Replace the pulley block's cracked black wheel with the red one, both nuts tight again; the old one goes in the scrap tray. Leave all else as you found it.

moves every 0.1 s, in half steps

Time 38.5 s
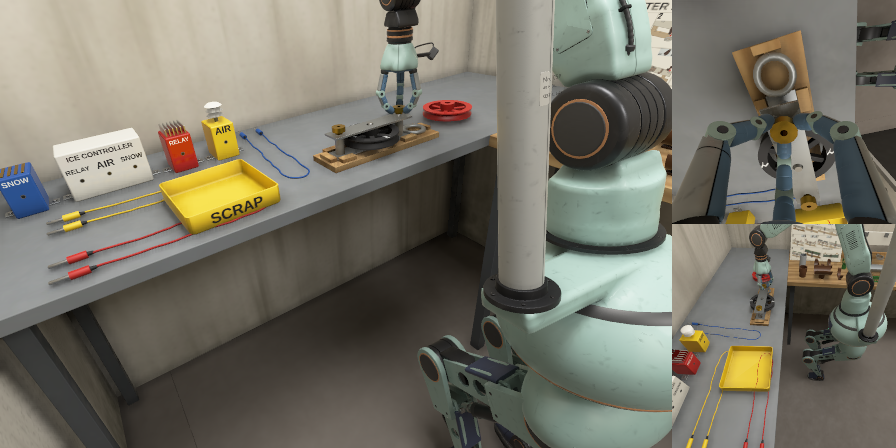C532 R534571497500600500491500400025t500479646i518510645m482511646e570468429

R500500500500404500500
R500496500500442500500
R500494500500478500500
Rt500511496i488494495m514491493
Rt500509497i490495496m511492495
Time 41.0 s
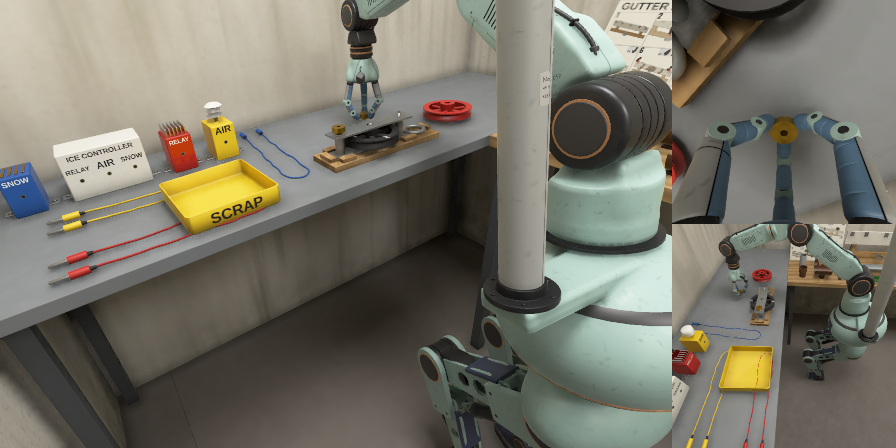C532 R513584528501600500423501563025t500479646i518510645m482510646e554498455

R500538503500552500500
R501528498502526501500
R501524498502508501500
R500512500
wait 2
Rt500509496i490494495m512492494
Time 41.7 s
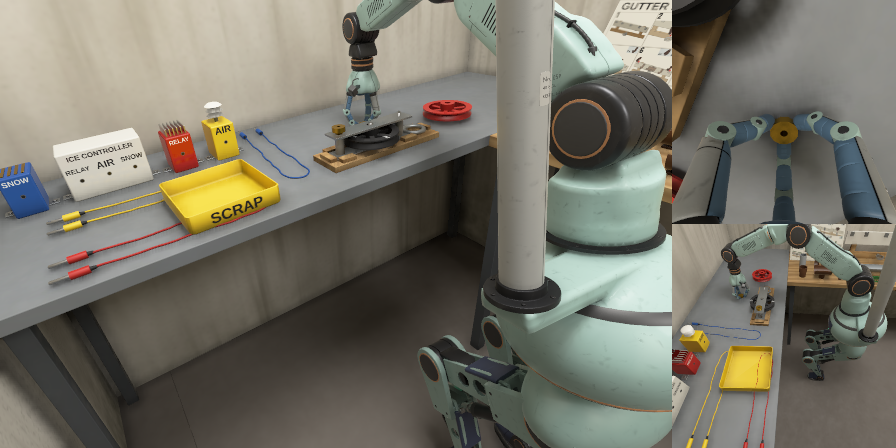C532 R513590528500600500435500576026t500479646i518510645m482510646e554500456

Rt500503499i496498499m504497499
Rt500499500i501501500m499500500
Rt500497500i503502500m497501500
R500504500t500495500i504502500m496502500
Rt500488500i511506501m489506500
Rt500489500i508505501m488508500
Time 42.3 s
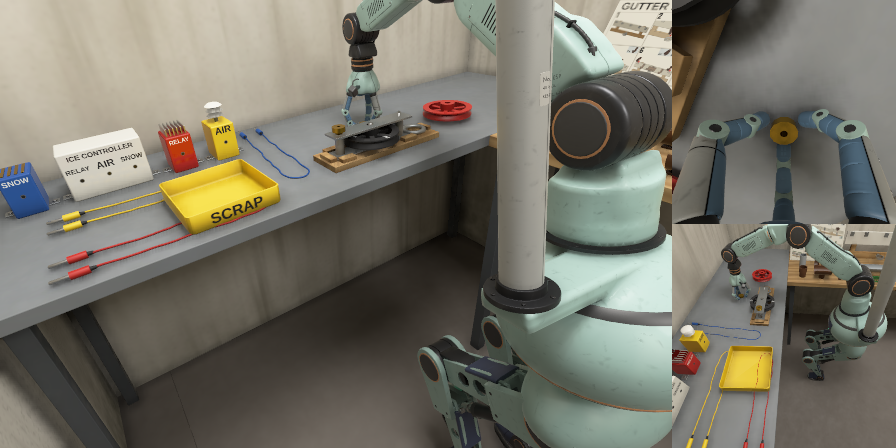C532 R513590528500600500435500576037t500473646i524513646m478512646e554500456

Rt500490500m488508500
Rt500496500i503502500m492505500
Rt500500501m495503500
R500498500t500502500i503502500
R500480500500502500500t500503500i497498500m501499500
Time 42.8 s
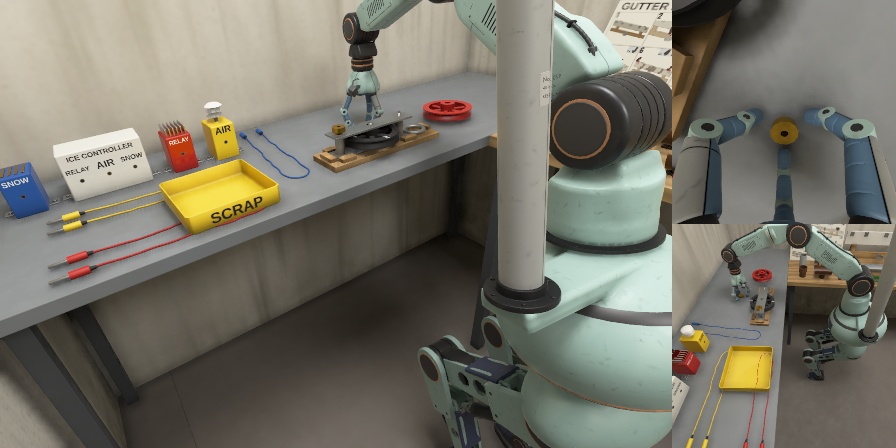C532 R513590528500600500435500576056t500465647i529517646m466520646e554500456

R500456500500510500500t500514495i481489493m519489494
R498434496500540500500t500524490i469482484m532481486
R495422489500574500500t500500501i502501501m501499501
R491420474498592499500t500487505i517510507m488507506
R487426456498598499500
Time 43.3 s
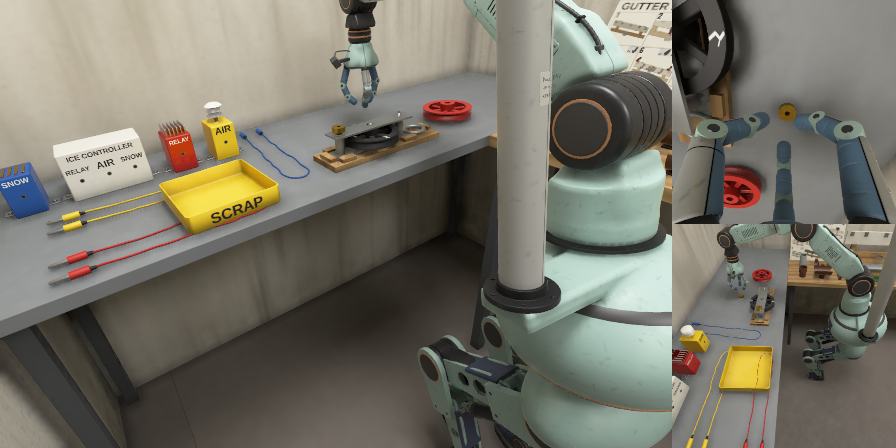C532 R512571524500600500487500599041t500470646i523513645m475514645e555493452

R482444438500598500500
R477462422500598500500
R472482414498600499500
R472494412498602499500
R473500413500600500500
